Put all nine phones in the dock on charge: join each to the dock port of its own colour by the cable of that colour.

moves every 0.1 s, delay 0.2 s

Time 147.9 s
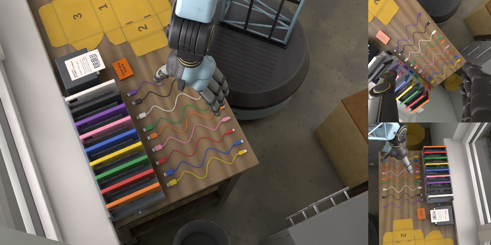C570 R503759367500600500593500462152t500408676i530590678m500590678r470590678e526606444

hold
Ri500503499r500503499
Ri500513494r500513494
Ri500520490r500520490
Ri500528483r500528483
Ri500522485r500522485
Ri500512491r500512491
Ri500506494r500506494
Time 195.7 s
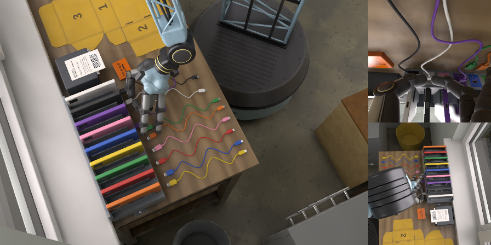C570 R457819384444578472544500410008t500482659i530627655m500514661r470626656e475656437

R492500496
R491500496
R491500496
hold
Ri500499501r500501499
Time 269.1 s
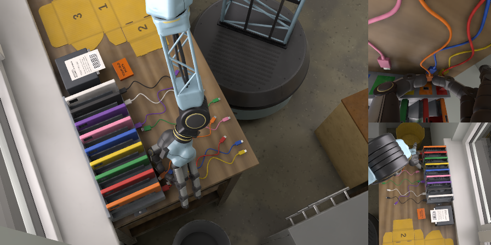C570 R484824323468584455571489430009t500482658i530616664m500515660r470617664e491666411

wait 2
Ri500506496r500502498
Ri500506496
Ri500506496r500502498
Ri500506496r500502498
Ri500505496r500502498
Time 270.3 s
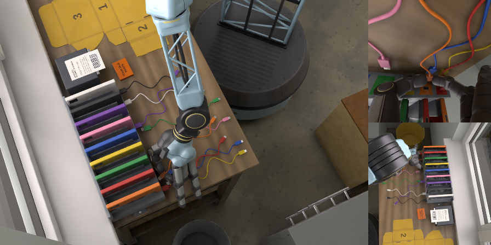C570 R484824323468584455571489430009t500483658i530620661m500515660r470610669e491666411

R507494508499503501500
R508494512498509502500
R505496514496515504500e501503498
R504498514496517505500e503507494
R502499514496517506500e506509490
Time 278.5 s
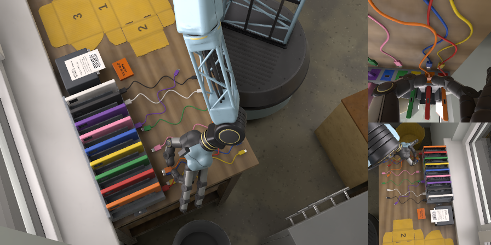C570 R489817326442578476540502409008t500482658i530627654m500514661r470626655e503666401

R496500499
hold
hold
hold
hold
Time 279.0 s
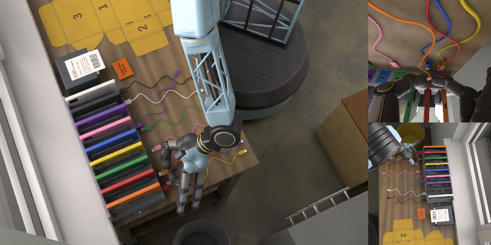C570 R487818325443578475541501409008t500482658i530627654m500514661r470626655e502668401

hold
R499499499
R498499498500501501500
R497499498
R498500498
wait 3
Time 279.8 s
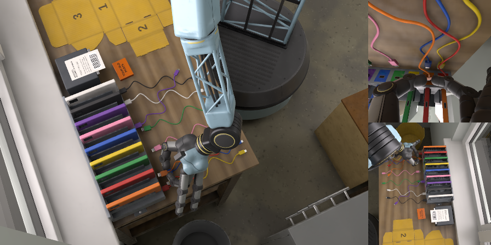C570 R486818324442578476541502409008t500482658i530627654m500514661r470626655e502668400

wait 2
Rt500506497i500496504m500491495r500495504
Rt500510495i500493506m500485492r500493506
Ri500493506m500485491r500493506
Ri500493506r500492506
Ri500492506r500492506
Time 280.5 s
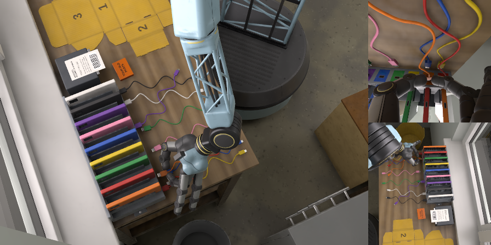C570 R486818324442577476541502409008t500482658i530623658m500514661r470621660e502668400

Ri500492506r500492506
Ri500492506r500492505
Ri500492505r500492505
Ri500508494r500509494
Ri500515488r500515489
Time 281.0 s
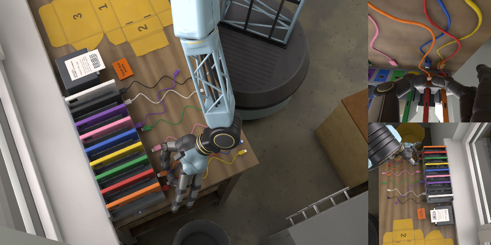C570 R486818324442577476541502409008t500482659i530612667m500514661r470610668e502668400

Ri500514489r500516488
Ri500509493
Rr500506494
hold
Rr500504496
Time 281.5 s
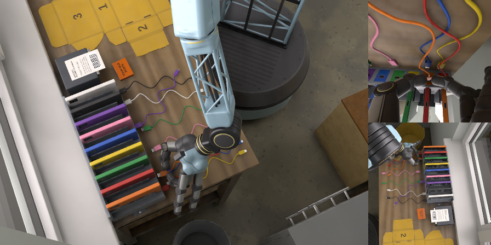C570 R486818324442578476541502409008t500482659i530626656m500514661r470623658e502668400

hold
hold
hold
R499500500
R498501500
R497501500
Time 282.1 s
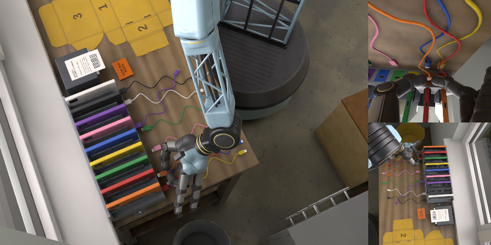C570 R486818324442578476541502409008t500482659i530627655m500514661r470624657e502668400

R497501499
R497501499
R497501499
R497501499
R496500499
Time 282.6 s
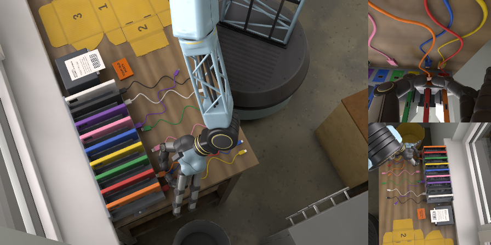C570 R485819323442578476541502409008t500482658i530627655m500514661r470625657e502669400

R495500498
R500500500
hold
hold
hold
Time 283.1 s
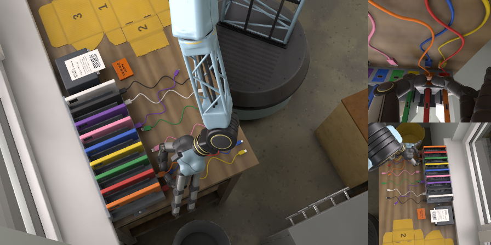C570 R485819323442578476541502409008t500482659i530627655m500514660r470625657e502669400

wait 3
R499500500
R498500499
R497500499
R497500499
R500500500
